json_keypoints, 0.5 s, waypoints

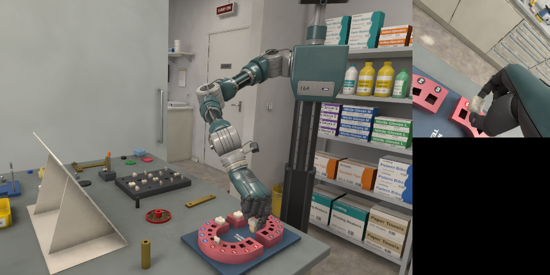R 617 -103 107, 1 1 -100, 50 87 2, 14, tips 15 26 124, 15 66 125, 7 45 63, -10 43 56, -22 42 51. Base. Camera 1257 -6 459, -92 -34 -21, -36 93 4
{"arm": {"points": [615.4, -105.0, 226.8, 608.2, -118.2, 106.5, 625.3, -88.5, 107.1], "thumb": [15.0, 26.5, 124.2], "index": [14.8, 66.3, 125.0], "middle": [6.8, 45.1, 62.7], "ring": [-10.1, 43.3, 55.8], "little": [-21.8, 41.7, 50.7]}, "base": [0.0, 0.0, 0.000]}

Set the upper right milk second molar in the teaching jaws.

{"arm": {"points": [617.9, -111.7, 197.9, 614.2, -118.7, 77.7, 624.2, -101.4, 78.1], "thumb": [17.0, 35.5, 122.2], "index": [15.8, 59.3, 124.0], "middle": [6.9, 45.1, 62.6], "ring": [-10.2, 43.5, 55.6], "little": [-21.4, 41.7, 50.7]}, "base": [0.0, 0.1, 0.000]}
